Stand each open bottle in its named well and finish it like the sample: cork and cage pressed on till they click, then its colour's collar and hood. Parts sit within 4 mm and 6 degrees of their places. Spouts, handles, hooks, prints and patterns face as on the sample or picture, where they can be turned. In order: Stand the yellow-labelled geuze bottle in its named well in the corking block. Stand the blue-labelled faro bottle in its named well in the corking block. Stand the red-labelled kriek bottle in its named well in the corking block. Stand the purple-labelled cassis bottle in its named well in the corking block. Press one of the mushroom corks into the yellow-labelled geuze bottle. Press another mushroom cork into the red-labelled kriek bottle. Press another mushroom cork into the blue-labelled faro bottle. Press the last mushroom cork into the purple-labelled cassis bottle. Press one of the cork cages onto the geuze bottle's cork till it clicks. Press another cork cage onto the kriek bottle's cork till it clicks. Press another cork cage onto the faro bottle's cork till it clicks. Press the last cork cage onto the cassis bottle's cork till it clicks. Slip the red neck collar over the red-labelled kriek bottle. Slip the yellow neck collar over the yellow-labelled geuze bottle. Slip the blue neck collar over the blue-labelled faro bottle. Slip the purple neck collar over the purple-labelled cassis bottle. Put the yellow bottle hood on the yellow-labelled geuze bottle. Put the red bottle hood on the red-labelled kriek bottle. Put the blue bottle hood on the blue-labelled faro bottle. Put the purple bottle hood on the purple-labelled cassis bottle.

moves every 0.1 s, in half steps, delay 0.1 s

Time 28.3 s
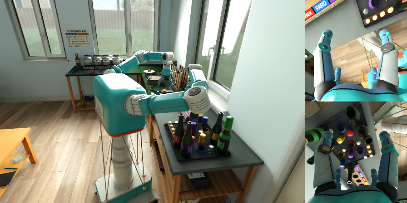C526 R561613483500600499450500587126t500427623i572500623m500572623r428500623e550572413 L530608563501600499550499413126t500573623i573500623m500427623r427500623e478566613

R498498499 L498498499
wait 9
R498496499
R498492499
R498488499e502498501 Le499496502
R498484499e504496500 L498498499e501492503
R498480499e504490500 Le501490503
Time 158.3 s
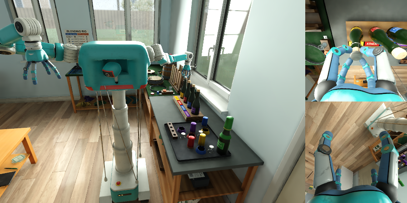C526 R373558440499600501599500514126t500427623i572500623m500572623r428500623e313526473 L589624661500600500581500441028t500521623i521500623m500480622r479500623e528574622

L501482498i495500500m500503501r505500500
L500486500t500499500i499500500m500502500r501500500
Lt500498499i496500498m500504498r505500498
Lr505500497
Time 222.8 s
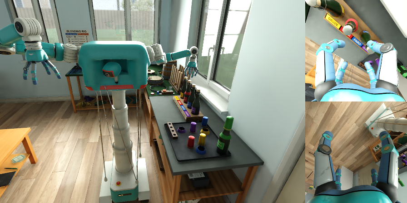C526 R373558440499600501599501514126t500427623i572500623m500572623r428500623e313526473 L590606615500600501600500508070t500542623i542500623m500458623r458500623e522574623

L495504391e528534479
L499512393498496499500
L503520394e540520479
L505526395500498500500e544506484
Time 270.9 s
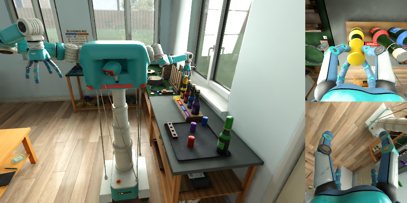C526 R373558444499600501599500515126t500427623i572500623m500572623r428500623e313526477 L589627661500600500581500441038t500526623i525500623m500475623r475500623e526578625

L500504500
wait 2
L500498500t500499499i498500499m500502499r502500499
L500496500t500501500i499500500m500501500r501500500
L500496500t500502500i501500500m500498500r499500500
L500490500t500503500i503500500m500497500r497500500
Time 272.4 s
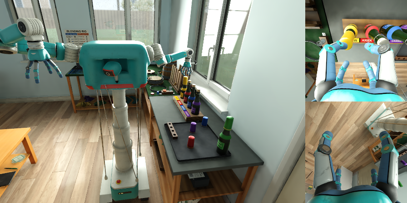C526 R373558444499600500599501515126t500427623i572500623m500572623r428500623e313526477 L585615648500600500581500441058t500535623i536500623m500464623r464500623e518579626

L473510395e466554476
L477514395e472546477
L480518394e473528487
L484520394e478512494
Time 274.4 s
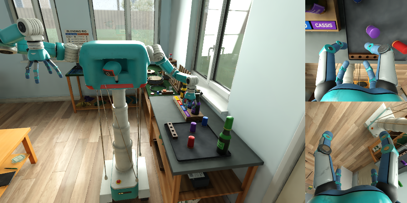C526 R373558444499600501599501515126t500427623i572500623m500572623r428500623e313526477 L574648532500600501580500441058t500535623i536500623m500464623r464500623e547598600

L491532396e551522419
L492532397
L494530398
L493528395e527524405
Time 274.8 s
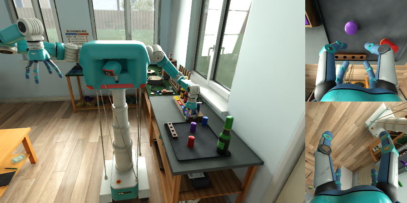C526 R373558444499600500599501515126t500427623i572500623m500572623r428500623e312526477 L572655509500600501581500441058t500535623i536500623m500464623r464500623e556605580

L497528397e529512404
L498528398
L499526405
L498522418
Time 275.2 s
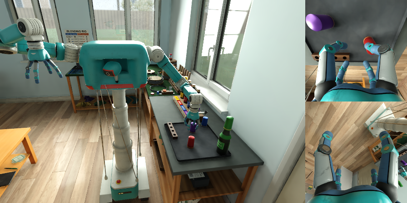C526 R373558444499600501599501515126t500427623i572500623m500572623r428500623e313526477 L572662487500600501581500441058t500535623i536500623m500464623r464500623e560608558

L498520443
L498516471
L499508490
hold
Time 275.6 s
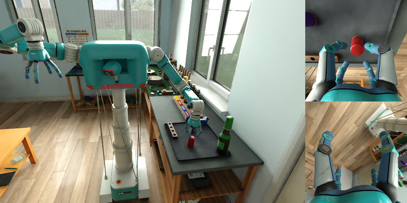C526 R373558444499600501599501515126t500427623i572500623m500572623r428500623e313526477 L571665478500600501581500441058t500535623i536500623m500464623r464500623e559609550

L500498500
hold
L499500502t500496500i496500500m500504500r505500500
L497510501t500497499i495500499m500505499r505500499
L497522501t500496499i494500499m500506499r506500499
L497532501t500499500i498500500m500501500r502500500
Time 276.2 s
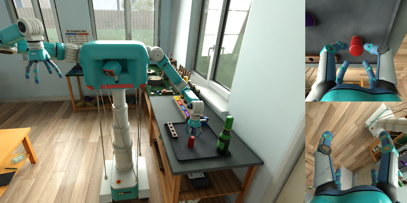C526 R373558444499600501599501515126t500427623i572500623m500572623r428500623e313526477 L571667478500600500581500441052t500532623i532500623m500468623r468500623e558610549

L499536502t500497499i496500499m500504499r504500499
L499530502t500499501i500500501m500500501r500500501
L499522502t500498500i496500499m500504499r504500499
L499512502t500501501i502500501m500499501r498500501
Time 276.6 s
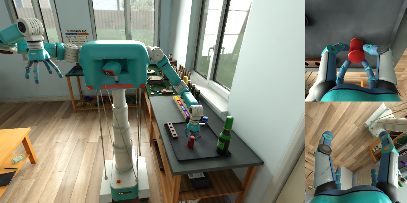C526 R373558444499600501599501515126t500427623i572500623m500572623r428500623e313526477 L571675478500600500581500441047t500530623i530500623m500470623r470500623e557611549

hold
hold
Lt500496500i496500500m500504500r504500500
Lt500495500i495500500m500505500r506500500
Lt500495500i495500500m500505500
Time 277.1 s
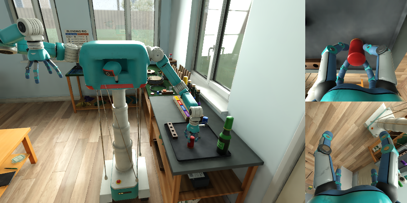C526 R373558444499600501599501515126t500427623i572500623m500572623r428500623e313526477 L571676478500600500581500441044t500529623i529500623m500471623r471500623e557611549

Lt500495500i495500500m500505500r505500500
Lt500497499i495500498m500505498r505500498
Li495500498m500505498r505500498
Lt500497498
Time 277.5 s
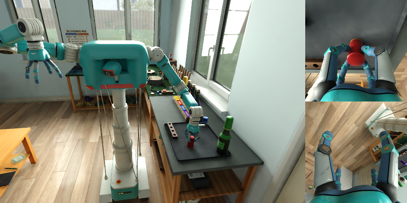C526 R373558444499600501599501515126t500427623i572500623m500572623r428500623e313526477 L571676478500600500581500441038t500526623i526500623m500475623r475500623e557611549

hold
hold
hold
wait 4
L499474502
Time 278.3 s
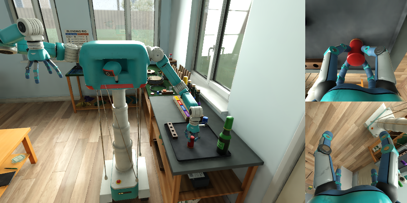C526 R373558444499600501599501515126t500427623i572500623m500572623r428500623e313526477 L571676478500600500581500441037t500525623i525500623m500475623r475500623e557611549

L499448502e508494507
L500424500
L502406501e533472507
L503394506e549456512
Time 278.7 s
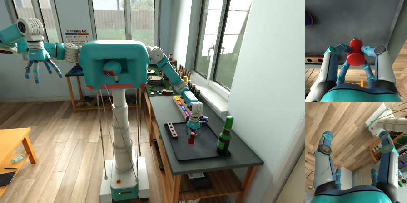C526 R373558444499600501599501515126t500427623i572500623m500572623r428500623e313526477 L571663478500600500581500441037t500525623i525500623m500475623r475500623e561608550

L503394515500500500500e556442518
L506410542e548442541
L508430571e543438570
L509458593e526446591
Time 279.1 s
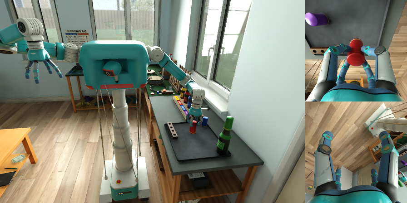C526 R373558444499600501599501515126t500427623i572500623m500572623r428500623e313526477 L571643485501600500581500441037t500525623i525500623m500475623r475500623e572595560

L509480604e505460604
L509486606e488468606
L508482608
L506476607
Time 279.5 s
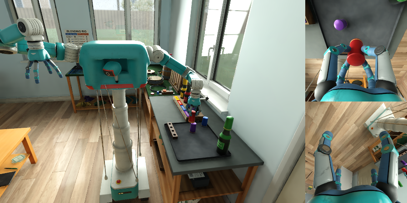C526 R373558444499600501599501515126t500427623i572500623m500572623r428500623e313526477 L573638507500600500580500441037t500525623i525500623m500475623r475500623e570586583

L505468604
L503460603
L502456602e442474589
L501454599e434480580
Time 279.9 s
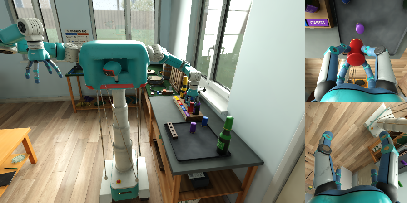C526 R373558444499600501599501515126t500427623i572500623m500572623r428500623e313526477 L574631530500600500580500440037t500525623i525500623m500475623r475500623e561578604

L501452599
L504452599e425474570
L505456600e417488561
L505458600e415498548
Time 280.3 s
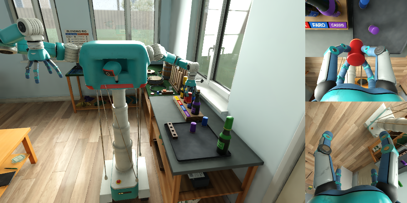C526 R373558444499600501599501515126t500427623i572500623m500572623r428500623e313526477 L575621552500600500580500441037t500525623i525500623m500475623r475500623e544573620

L506458598e418498539
L509460602e422494532
L509462602e431492525
L510464603e440500516
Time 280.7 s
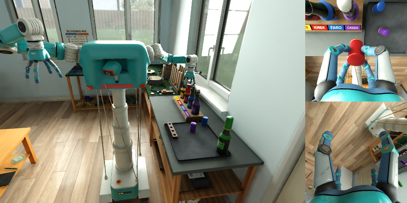C526 R373558444499600501599501515126t500427623i572500623m500572623r428500623e313526477 L577612574501600500580500441037t500525623i525500623m500475623r475500623e526571628

L513466602e452508507
L514468600499498502500e464508503
L518470602e473504503
L522474602e485500503
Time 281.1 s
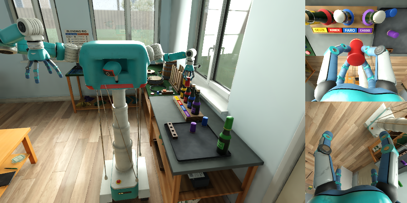C526 R373558444499600501599501515126t500427623i572500623m500572623r428500623e313526477 L580605596500600499581500441037t500525623i525500623m500475623r475500623e517573629

L525478602e496494502
L532484601e509494500
L538490600e519494499
L537496588e523490499
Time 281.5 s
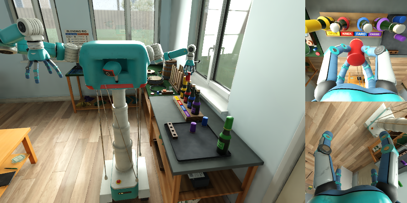C526 R373558444499600501599500515126t500427623i572500623m500572623r428500623e313526477 L586601619500600499581499441037t500525623i525500623m500475623r475500623e519571629

L532500573e523488499
L521504549e517494498
L512508528
L506506510
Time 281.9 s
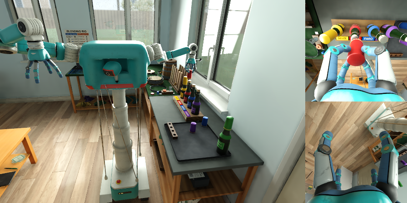C526 R373558444499600501599500515126t500427623i572500623m500572623r428500623e313526477 L592602633500600499581500441037t500525623i525500623m500475623r475500623e523570629

L501502503
hold
hold
hold
hold
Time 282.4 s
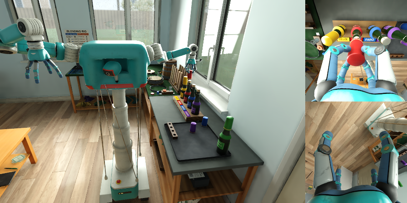C526 R373558444499600501599501515126t500427623i572500623m500572623r428500623e313526477 L592603634500600500581500441037t500525623i525500623m500475623r475500623e523570629

hold
L503498499
hold
Lt500498500
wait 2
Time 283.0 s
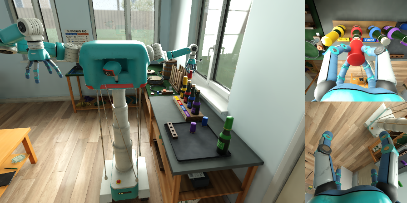C526 R373558444499600501599501515126t500427623i572500623m500572623r428500623e313526477 L593603634500600500581500441037t500526623i525500623m500475623r475500623e523570629

L502516501
L504536500
L503554499
L500564500e495536488
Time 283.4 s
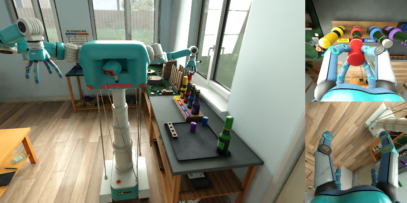C526 R373558444499600501599501515126t500427623i572500623m500572623r428500623e313526477 L593610634500600500581500441037t500526623i525500623m500475623r475500623e522573628

L499568502e494538487
L500566500e494534487
L500552500e497526489
L500538500500502500500
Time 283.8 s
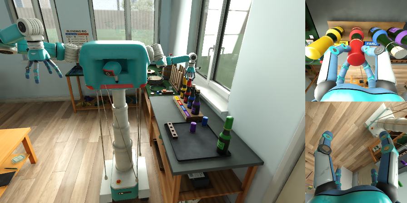C526 R373558444499600501599500515126t500427623i572500623m500572623r428500623e313526477 L593624634500600500581500441037t500526623i525500623m500475623r475500623e522580625

L497520501
R500498500
hold
L500498500
Lt500498499i497500499m500503499r503500499
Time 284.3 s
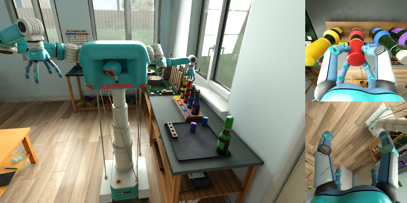C526 R373558444499600501599501515126t500427623i572500623m500572623r428500623e313526477 L593627634500600500581500441038t500526623i526500623m500475623r475500623e521581625

Lt500499500i499500500m500501500r501500500
Lt500501500i501500500m500499500r499500500
Lt500502500i502500500m500498500r498500500
Lt500504500i503500500m500497500r497500500
Lt500505500i504500500m500496500r496500500
Lt500508500i508500500m500492500r492500500
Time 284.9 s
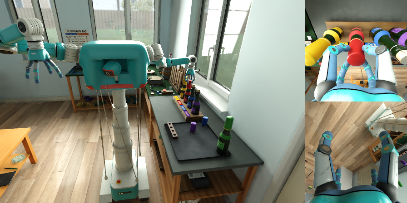C526 R373558444499600501599501515126t500427623i572500623m500572623r428500623e313526477 L593627634500600500580500441045t500530623i529500623m500472623r472500623e521581625

Lt500506500
hold
hold
L500496500
Lm500499500
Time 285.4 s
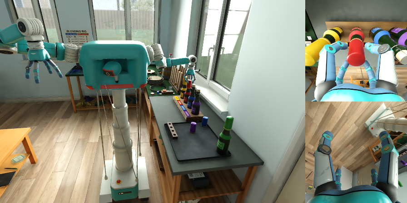C526 R373558444499600501599501515126t500427623i572500623m500572623r428500623e313526477 L593627634500600500580500441057t500536623i535500623m500465623r465500623e521581625

L500490500
L500474500
L500454500
L501440498
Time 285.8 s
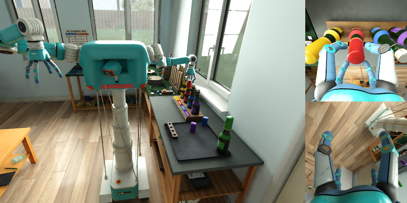C526 R373558444499600501599501515126t500427623i572500623m500572623r428500623e313526477 L593623634500600500580500441058t500536623i535500623m500465623r465500623e521579626

L501436489
L507448463e513490501
L510466434e518508492
L516482412e526516487
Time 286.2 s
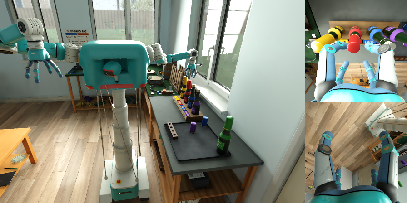C526 R373558444499600500599500515126t500427623i572500623m500572623r428500623e313526477 L594612628500600500580500441058t500536623i535500623m500465623r465500623e524576626

L518494400e532518484
L521502395e538524478
L523508396e546528471
L528514399e549512475
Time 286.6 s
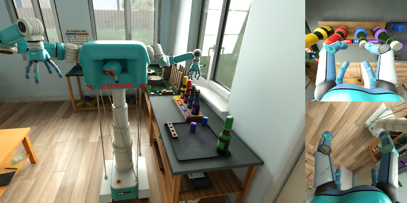C526 R373558444499600501599501515126t500427623i572500623m500572623r428500623e313526477 L598611606500600500580500441058t500536623i535500623m500465623r465500623e532581622

L530518400e552500477
L530518402500500500500e554500473
L530516400e558494471
L530512400e561494466
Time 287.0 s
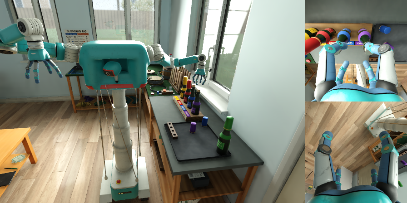C526 R373558444499600500599500515126t500427623i572500623m500572623r428500623e313526477 L604615584500600500580500441058t500536623i535500623m500465623r465500623e544580616

L530510400e563490462
L527516400e561488459
L522526402e555498453
L518540409e549496454
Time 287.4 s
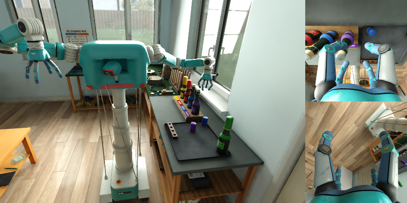C526 R373558444499600500599500515126t500427623i572500623m500572623r428500623e313526477 L610619561500600500580500441058t500536623i535500623m500465623r465500623e558579607

L515556417e540506454
L511576440
L506592462
L502600480
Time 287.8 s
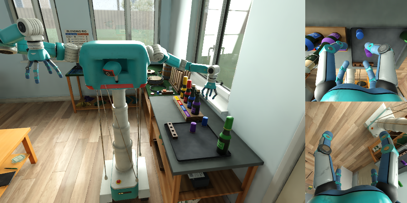C526 R373558444499600501599500515126t500427623i572500623m500572623r428500623e313526477 L613633545500600500581500441058t500536623i535500623m500465623r465500623e563583597

L499602493
L498600499501500498500
L499592502
L499574502e487536479
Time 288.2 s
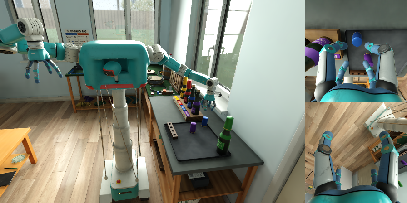C526 R373558444499600501599500515126t500427623i572500623m500572623r428500623e313526477 L613656543500600500581500441058t500536623i535500623m500465623r465500623e561591592

L499550502
L497524501
hold
L500498500
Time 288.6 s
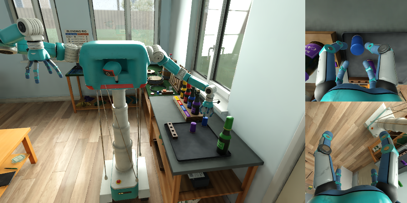C526 R373558444499600501599500515126t500427623i572500623m500572623r428500623e313526477 L613665543500600500581500441058t500536623i535500623m500465623r465500623e560595590

hold
L500500500t500495500i496500500m500504500r504500500
L501510498t500496499i496500499m500504499r505500499
L500522496t500496499i494500499m500506499r506500499
L499532497t500499500i499500500m500501500r501500500
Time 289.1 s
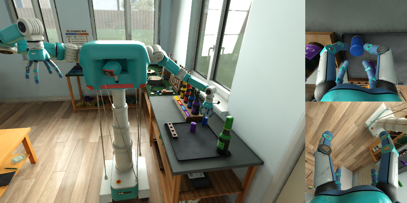C526 R373558444499600501599500515126t500427623i572500623m500572623r428500623e313526477 L613668543500600500581500441050t500532623i532500622m500468622r469500623e560596589

L498536499t500497499i496500499m500504499r504500499
L499532502t500501501i501500501m500499501r499500501
L499524502t500497499i496500499m500504499r505500499
L499512502t500501501i501500501m500499501r498500501
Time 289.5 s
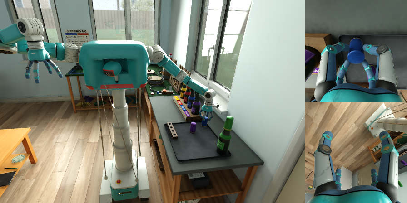C526 R373558444499600501599500515126t500427623i572500623m500572623r428500623e313526477 L613675543500600500581500441048t500531623i530500623m500470623r471500623e559599586

L500502500
hold
Lt500496500i496500500m500503500r504500500
Lt500494500i495500500m500505500r505500500
Li495500500r505500500
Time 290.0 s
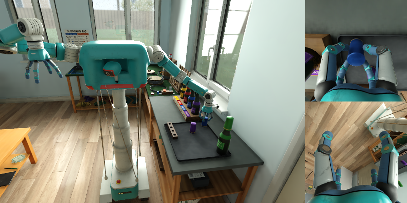C526 R373558444499600501599501515126t500427623i572500623m500572623r428500623e313526477 L613676543500600500581500441043t500528623i528500623m500472623r472500623e559599585

Lt500495500i495500500m500505500r505500500
Lt500498499i498500499m500502499r502500499
Lt500496498i495500498m500505498r505500498
Lr505500498
Lt500497499
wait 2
L500476500
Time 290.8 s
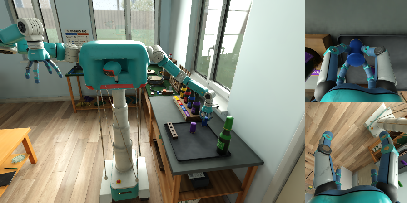C526 R373558444499600501599501515126t500427623i572500623m500572623r428500623e313526477 L613676543500600500581500441037t500525623i525500623m500474623r475500623e559599586

L500450500
L502422501e506474526
L502402501e506468529
L500392500e513460530
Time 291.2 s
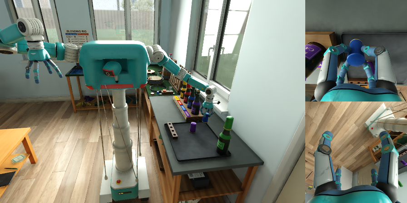C526 R373558444499600501599501515126t500427623i572500623m500572623r428500623e313526477 L613660542500600500581500441037t500525623i525500623m500474623r475500623e560593591

L500390500e515456527
L501388503e515456522
L501388505e514456520
L500390509
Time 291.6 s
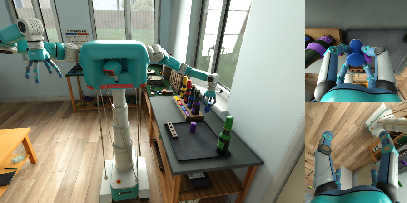C526 R373558444499600501599501515126t500427623i572500623m500572623r428500623e313526477 L613636543500600500581500441037t500525623i525500623m500474623r475500623e564584596

L497390517
L494398531
L491406548
L488422569e475474543
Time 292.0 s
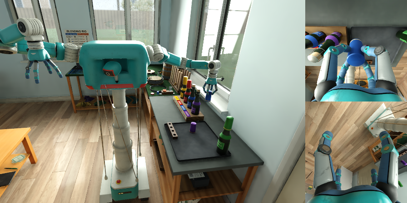C526 R373558444499600501599501515126t500427623i572500623m500572623r428500623e313526477 L612614550500600500581500441037t500525623i525500623m500475623r475500623e564574603

L485438586
L484450597
L484460601
L474474602
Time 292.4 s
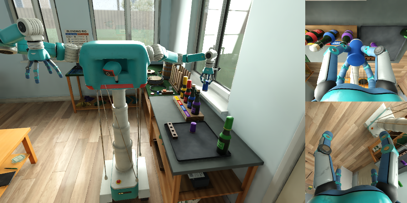C526 R373558444499600501599501515126t500427623i572500623m500572623r428500623e313526477 L609603570500600500581500441037t500525623i525500623m500475623r475500623e554569614

L465486602
L460494602e426498545
L460498599e425502538
L468498592499500502500e438498529
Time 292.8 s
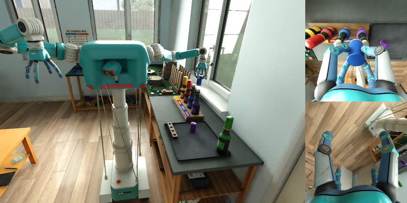C526 R373558444499600501599501515126t500427623i572500623m500572623r428500623e313526477 L600601592500600500580500441037t500525623i525500623m500475623r475500623e538568625

L477498581e451494521
L487504555e468500512
L495510529
L500508512
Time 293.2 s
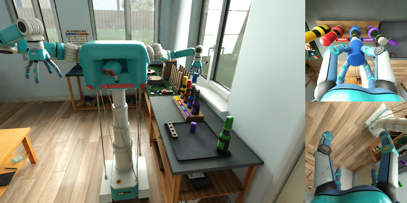C526 R373558444499600501599501515126t500427623i572500623m500572623r428500623e313526477 L597603605500600500581500441037t500525623i525500623m500475623r475500623e530568628

L501502503
hold
hold
L500516500
L501536498
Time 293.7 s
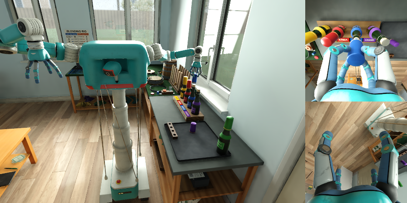C526 R373558444499600501599500515126t500427623i572500623m500572623r428500623e313526477 L597603606500600500580500441037t500525623i525500623m500475623r475500623e530568628

L500554500
L500564500
L500568500
L499566502e491536488
